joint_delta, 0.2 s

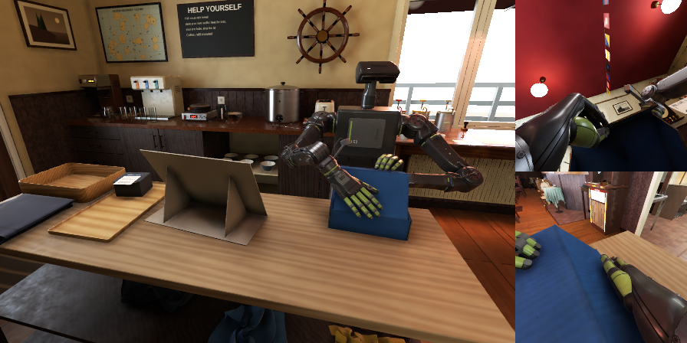R joints 67 19 -44 66 85 -81 5, 564 -34 88, -41 36 -83, 75 66 -8, 30, tips 56 104 74, 27 143 96, 4 153 102, -17 145 98, -40 122 85. L joints 43 40 -75 121 -80 -55 114, 483 28 179, 89 -45 -4, -3 2 -100, 0, tips 16 -40 124, 21 -54 125, 4 -55 126, -12 -55 122, -28 -54 109. Torso joints 322. Base. Camera 1460 -116 518, -89 -29 -36, -30 95 -1

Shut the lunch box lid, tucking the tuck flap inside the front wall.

R500501501498501499498500t501500500i500500500m500500500r500500500l500500500 L498497500497504499505501t507477489i500503499m501508496r501507497l500501500 B500500500
